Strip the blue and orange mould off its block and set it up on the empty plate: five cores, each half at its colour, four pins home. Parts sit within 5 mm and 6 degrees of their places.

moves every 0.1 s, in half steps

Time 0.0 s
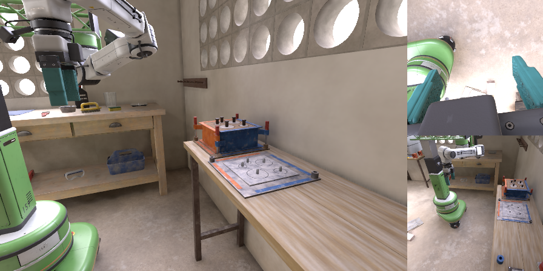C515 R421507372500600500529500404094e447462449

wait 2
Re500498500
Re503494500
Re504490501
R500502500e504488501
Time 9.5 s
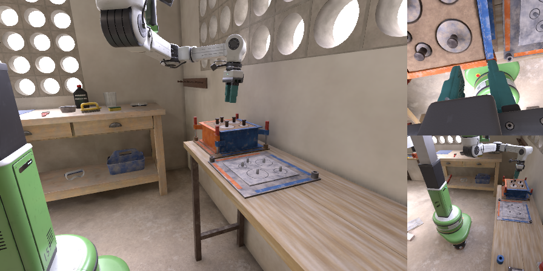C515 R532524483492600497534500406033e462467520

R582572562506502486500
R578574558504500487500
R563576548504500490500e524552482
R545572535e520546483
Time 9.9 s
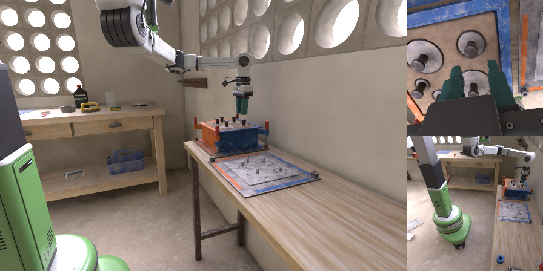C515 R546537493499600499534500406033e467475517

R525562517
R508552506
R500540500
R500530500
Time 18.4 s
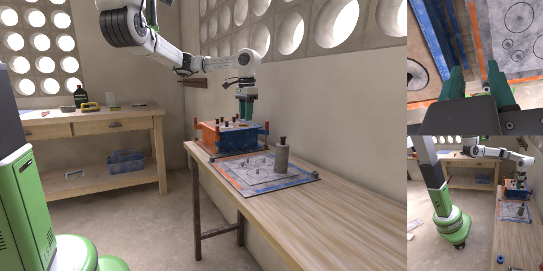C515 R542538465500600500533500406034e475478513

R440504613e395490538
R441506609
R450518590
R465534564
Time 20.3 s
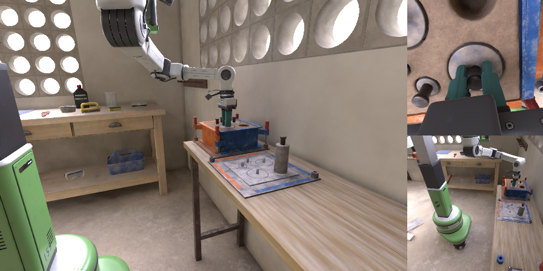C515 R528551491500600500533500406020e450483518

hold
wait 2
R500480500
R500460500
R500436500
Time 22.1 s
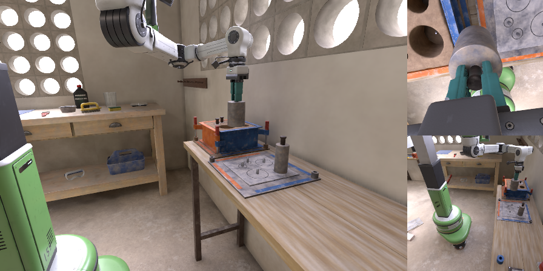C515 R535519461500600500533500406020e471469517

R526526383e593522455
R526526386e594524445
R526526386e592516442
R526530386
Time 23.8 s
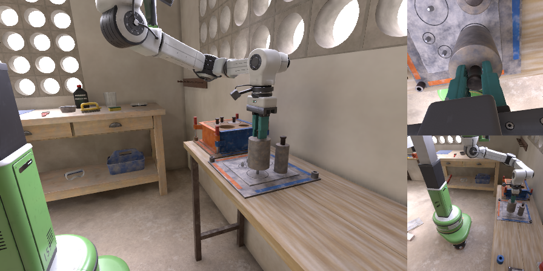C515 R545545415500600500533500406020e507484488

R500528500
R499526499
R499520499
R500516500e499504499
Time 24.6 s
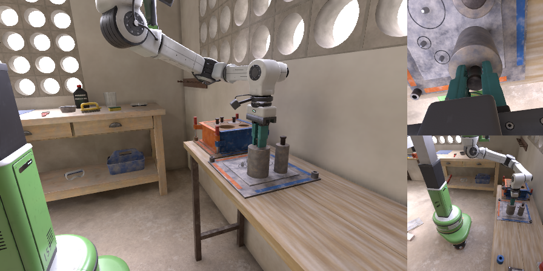C515 R545551415500600500533500406020e506487488

hold
R500502500500500500514
hold
hold
hold
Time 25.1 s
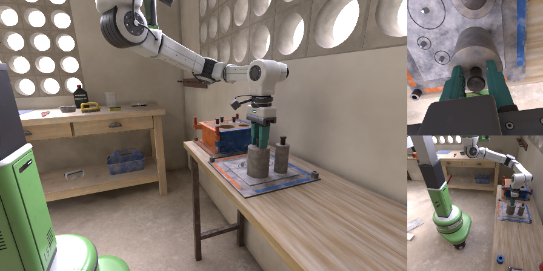C515 R545551415500600500533500406034e506488487

hold
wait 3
R499490499
R499478499
R500462500
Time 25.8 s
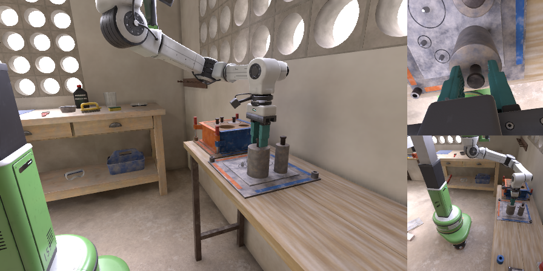C515 R545549415500600500533500406034e506487488

R500452506
R498450530
R496456559e471468545
R495472593e445472564
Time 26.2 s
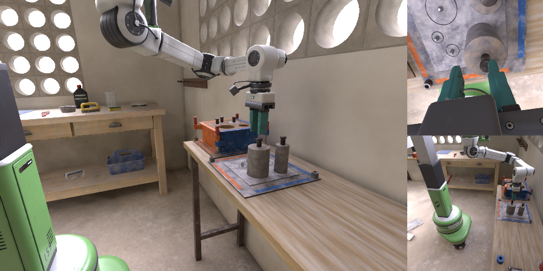C515 R545540421500600500533500406034e504481493

R493488620e424482574
R492496633e412486573
R493498634e411488563
R493498634e411488555
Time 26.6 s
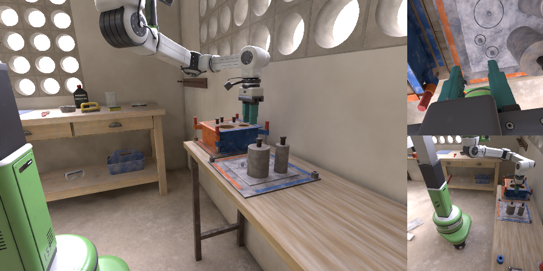C515 R544538448500600500533500406034e486478507

R493500634e417486547
R493500634e421486540
R492498633e430484531
R492498633e437486524
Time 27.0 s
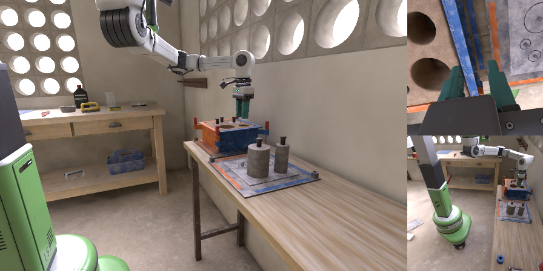C515 R542538476500600500533500406034e470475516

R493500634e442488520
R493502634e453490515
R493506629e463492511
R494518606
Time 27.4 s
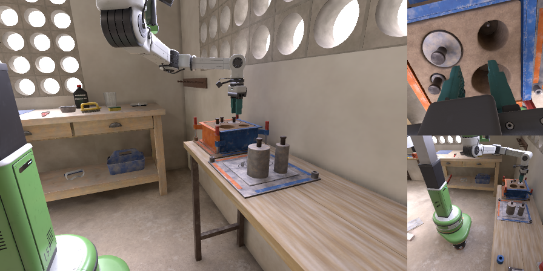C515 R540539504500600500533500406034e459473519

R496532576
R498542541
R500546514
R500540500
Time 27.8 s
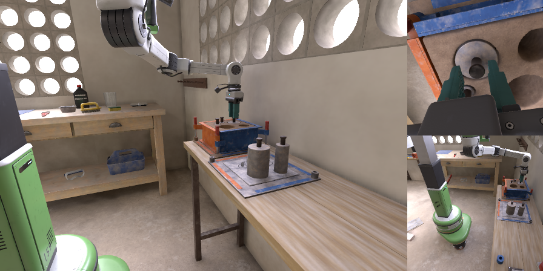C515 R540547515500600500533500406034e458477519

R500530497
R499516499
hold
hold
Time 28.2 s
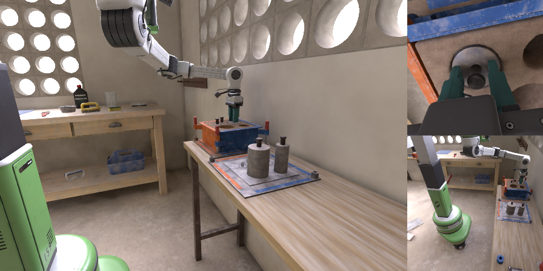C515 R540551515500600500533500406034e458480518

hold
R500498500500500500466
hold
hold
hold
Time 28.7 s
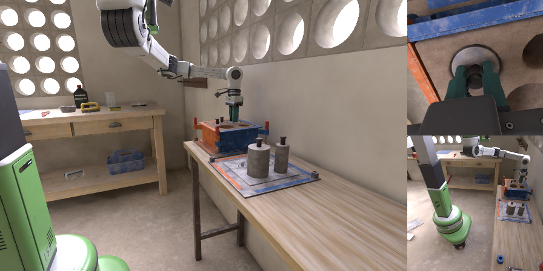C515 R540551515500600500533500406022e458480518

hold
hold
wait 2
R500482500
R500460500e498474507
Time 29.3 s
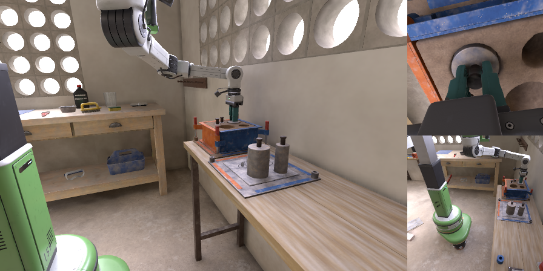C515 R540549515500600500533500406020e458479518

R500436500e498460510
R500420500e496456510
R500414500e497458508
R500414500e498460507
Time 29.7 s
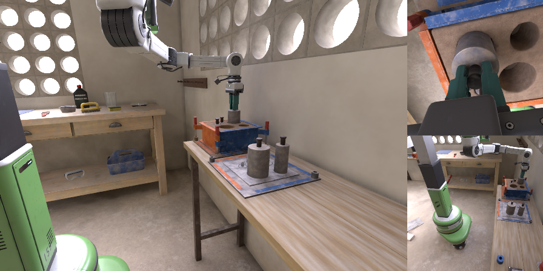C515 R540533515500600500533500406020e458471520

R501416499e499476504
R501418496e504484501
R505426476e506490500
R511438451e518498496
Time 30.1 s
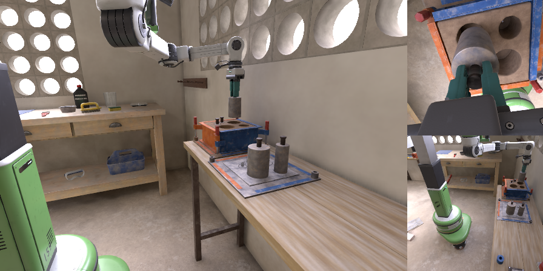C515 R540517512500600500533500406020e458467521

R520464417e534500492
R527486393e545494490
R529502380e557500484
R528510379e563510479
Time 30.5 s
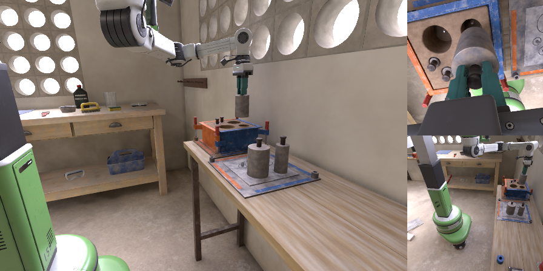C515 R546515489500600500533500406020e468466518

R526516377e568512473
R528518379e568512470
R528520379e573516463
R528526382e573522458
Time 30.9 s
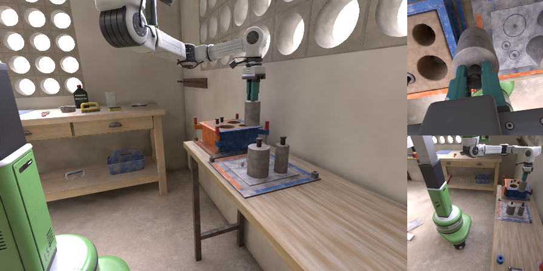C515 R552520464500600500533500406020e482470512

R528536385e573524452
R526546392e567528449
R522562407e555536450
R514570428e539540457
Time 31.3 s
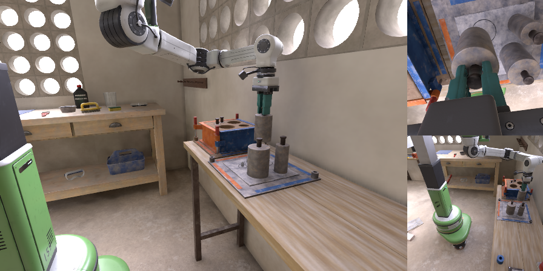C515 R557531442500600500533500406020e497476501

R509560458e519532473
R503542483e506520489
R500518497
hold
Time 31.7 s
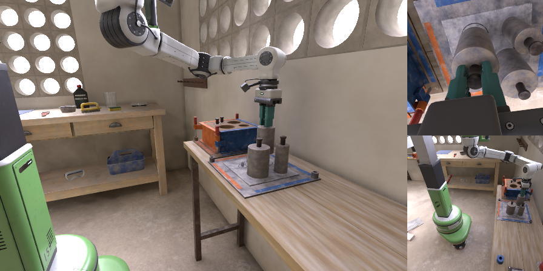C515 R558540439500600500533500406020e499481497

R500496500
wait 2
R500508500
R500522500
R500530500
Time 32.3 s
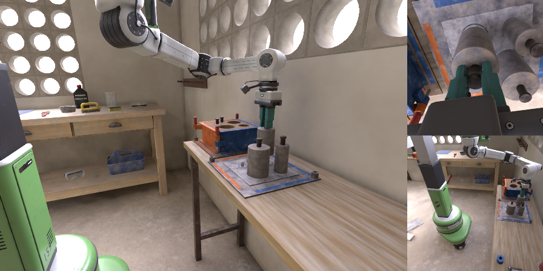C515 R558542439500600500533500406020e499482497

R500530500
R500528500
R500526500
R500520500
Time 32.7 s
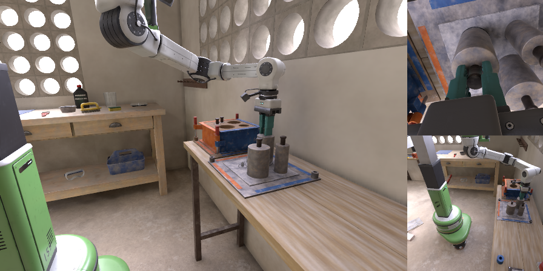C515 R558549439500600500533500406020e498486496

R500516500
R500508500
hold
hold
R500504500500500500514
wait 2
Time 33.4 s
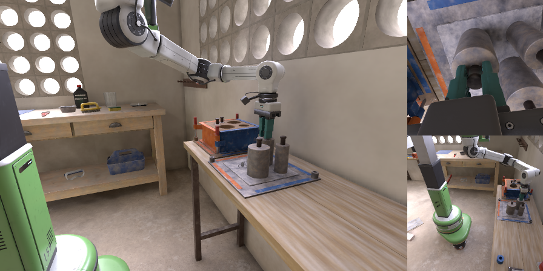C515 R558551439500600500533500406020e498487495

hold
hold
hold
hold
hold
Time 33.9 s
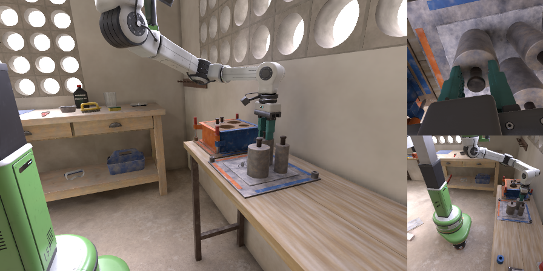C515 R558551439500600500533500406034e498488495

R499490499
R499478499
R499462501e504476507
R497452506
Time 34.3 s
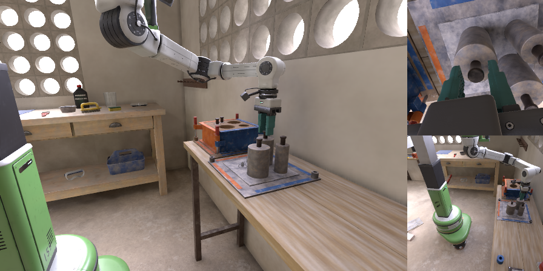C515 R558546439500600500533500406034e498485496

R488450522
R474458545
R456472576
R443486597e413488562
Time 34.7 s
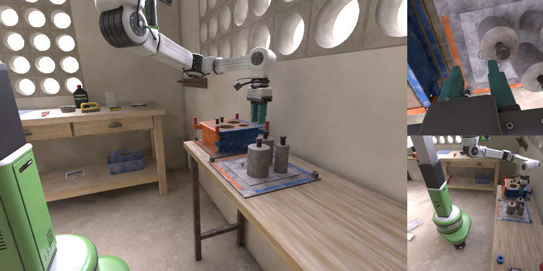C515 R551538451500600500533500406034e491481503

R436494606e400486563
R436498609e393492556
R436500609e394492546
R436498609e395490538
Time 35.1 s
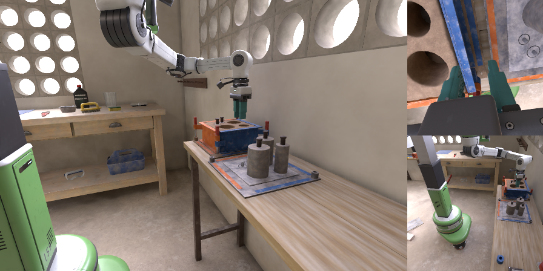C515 R538538474500600500533500406034e469479515

R436498609e393490531
R436500609e395490523
R437504608e399490516
R439508604e411492508
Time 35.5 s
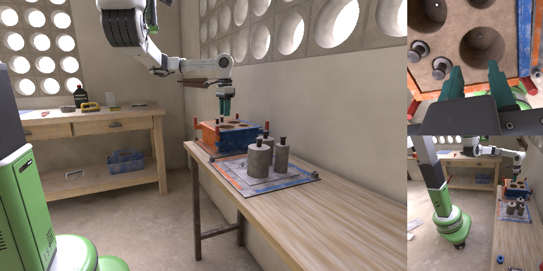C515 R526538494500600500533500406034e447477520

R450518584e428500503
R464532560e453510498
R482542531e476518495
R494544511e494520494
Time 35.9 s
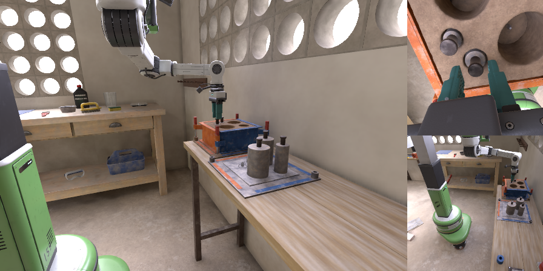C515 R517546507500600500533500406034e436479520

R500540500
R501530499
R500514500
hold
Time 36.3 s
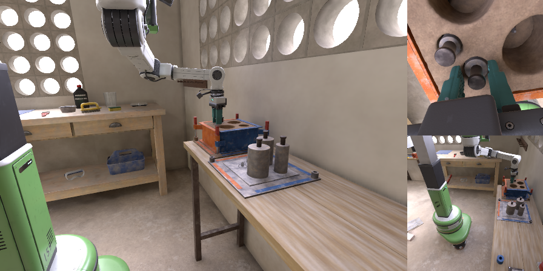C515 R518551508500600500533500406034e436482519

hold
R500500500500500500466
hold
hold
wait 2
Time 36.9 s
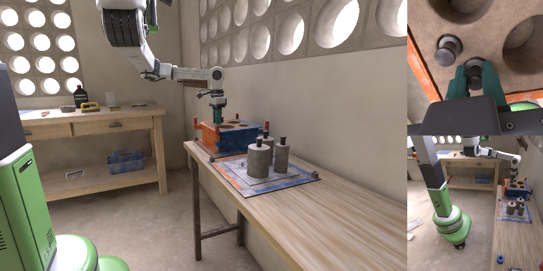C515 R518551508500600500533500406020e436482519

hold
hold
hold
R500482497
R500460497
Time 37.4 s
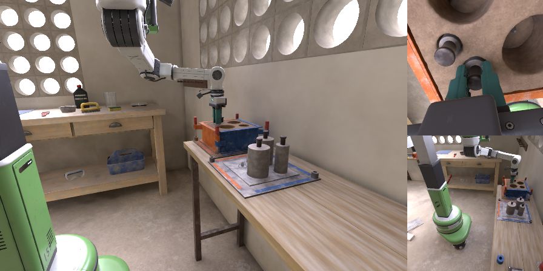C515 R518550507500600500533500406020e436482519

R500438500
R500422500
R500416500e500452511
R500416500e501452510
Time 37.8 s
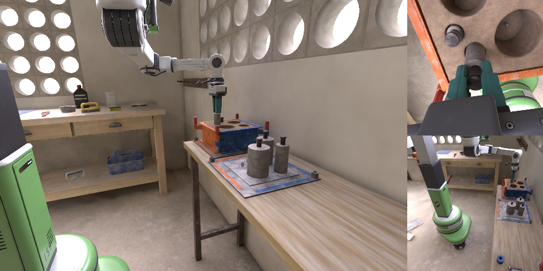C515 R518535507500600500533500406020e436474521

R500418500e500454508
R500418497e504474504
R506424480e511488503
R511434456e527490502
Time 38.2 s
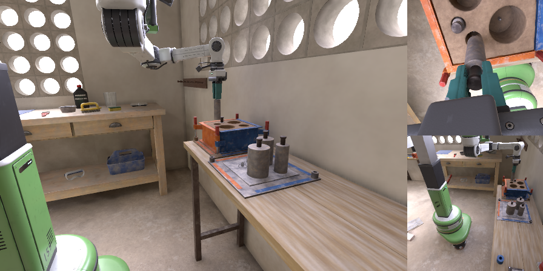C515 R518518506500600500533500406020e437468522

R517458423e541490502
R523484394e559500498
R529506380e575506494
R529518380e582502490
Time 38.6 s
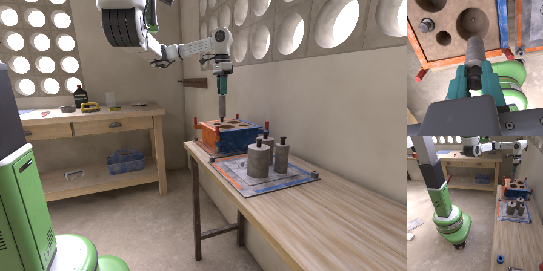C515 R523514486500600500533500406020e450467522

R528524382e588504485
R528526382e591512479
R528530382e597518471
R528532382
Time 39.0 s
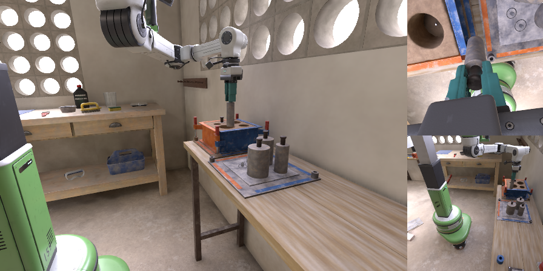C515 R529520461500600500533500406020e469470517

R525538384
R525546390
R522558404
R517566423e557536453
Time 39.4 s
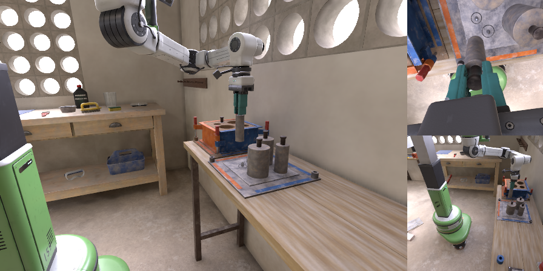C515 R534530438500600500533500406020e488477506

R511556454
R505540479
R501520496
hold
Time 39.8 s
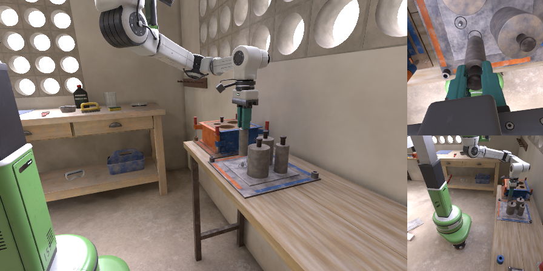C515 R535539431500600500533500406020e493482502

hold
hold
R499510499
R499522499
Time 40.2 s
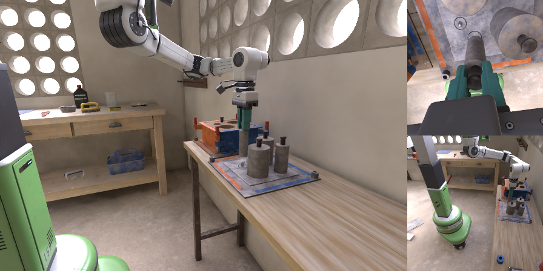C515 R535541431500600500533500406020e492483502

R500530500
R501532501
R500530500
R499526499
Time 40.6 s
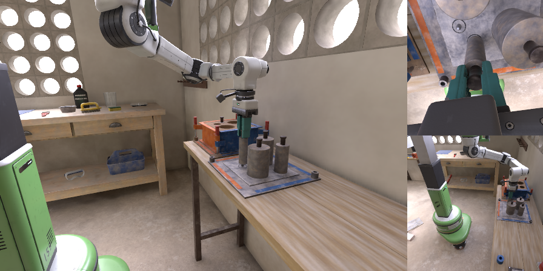C515 R535548432500600500533500406020e491487501

R500522500
R500518500
R500510500
hold
hold
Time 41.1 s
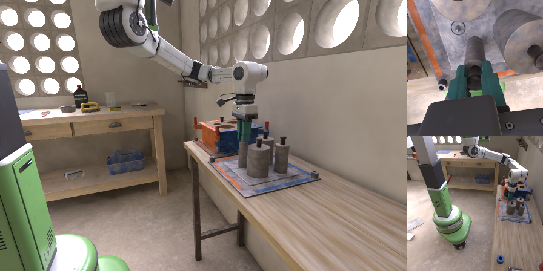C515 R535551431500600500533500406020e491489501

R500502500501500499514
hold
R499502501500500500500
hold
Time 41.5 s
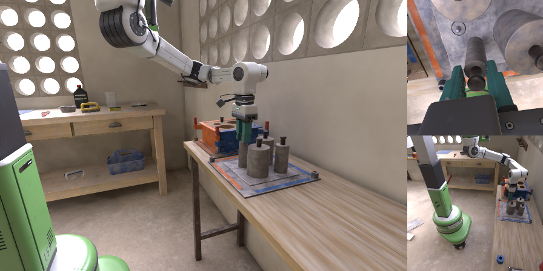C515 R535551432500600500533500406034e490489501

hold
hold
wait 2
R500490500
R500478500e506484503
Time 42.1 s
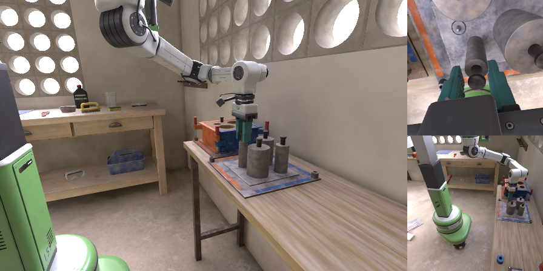C515 R535550432500600500533500406034e490489501

R500462500e508474506
R500452503
R495450527
R492458558
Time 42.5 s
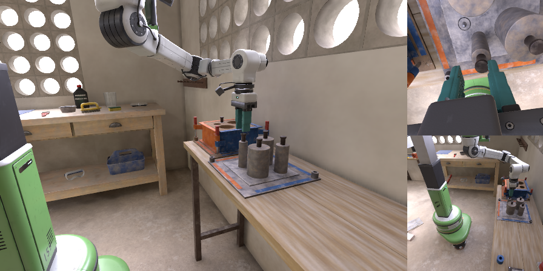C515 R535541435500600500533500406034e490483503

R488472595
R484486619e407476556
R483496633e397476555
R482500634e399478545
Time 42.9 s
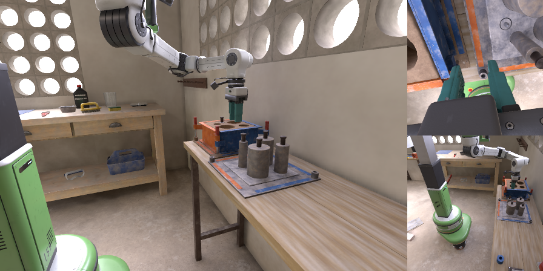C515 R532538460500600500533500406034e473478514

R482500634e405482534
R482498634e413482525
R483500633e419486520
R483500633e430484514
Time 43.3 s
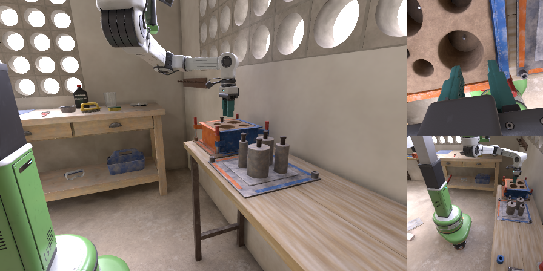C515 R528538489500600500533500406034e454475520

R483500633e442488509
R482506628e450488506
R485520606
R490532576
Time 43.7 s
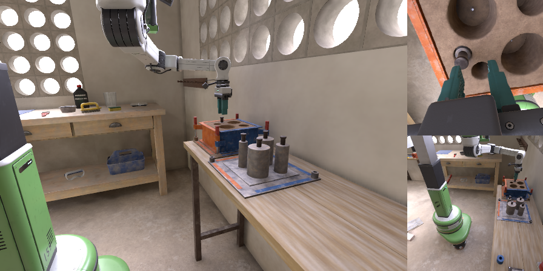C515 R525541513500600500533500406034e443473521

R495544541
R498546513
R500538500
R500528497
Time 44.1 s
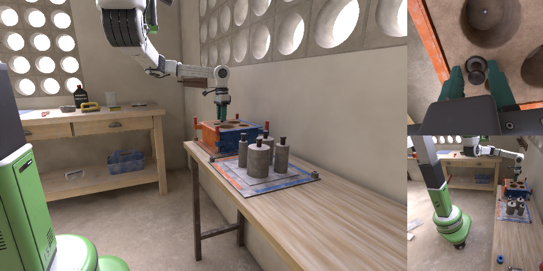C515 R524550517500600500533500406034e443478520

R501516499
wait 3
R499498499500500500466
hold
hold
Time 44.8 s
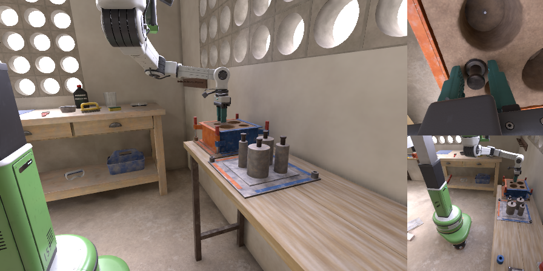C515 R524551516500600500533500406034e443479520

R500500500
hold
hold
hold
